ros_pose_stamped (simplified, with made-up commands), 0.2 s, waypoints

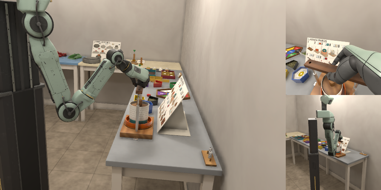R 298 482 271, -28 52 -81, 87 50 2, 15, tips 21 32 149, 20 79 150, 8 54 76, -13 52 68. Base. Camera 1039 -694 632, -50 82 -29, 84 54 5
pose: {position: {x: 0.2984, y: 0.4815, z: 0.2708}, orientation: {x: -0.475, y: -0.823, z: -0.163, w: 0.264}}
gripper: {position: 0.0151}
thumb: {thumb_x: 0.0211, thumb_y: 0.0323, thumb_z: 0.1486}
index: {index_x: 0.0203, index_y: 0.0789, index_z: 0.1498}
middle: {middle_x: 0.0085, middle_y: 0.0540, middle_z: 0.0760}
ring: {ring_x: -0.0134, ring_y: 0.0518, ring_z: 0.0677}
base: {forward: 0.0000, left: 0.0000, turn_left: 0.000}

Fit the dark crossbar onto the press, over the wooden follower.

pose: {position: {x: 0.2984, y: 0.4817, z: 0.2657}, orientation: {x: -0.475, y: -0.823, z: -0.163, w: 0.265}}
gripper: {position: 0.0004}
thumb: {thumb_x: 0.0229, thumb_y: 0.0571, thumb_z: 0.1415}
index: {index_x: 0.0244, index_y: 0.0554, index_z: 0.1422}
middle: {middle_x: 0.0085, middle_y: 0.0535, middle_z: 0.0762}
ring: {ring_x: -0.0134, ring_y: 0.0511, ring_z: 0.0676}
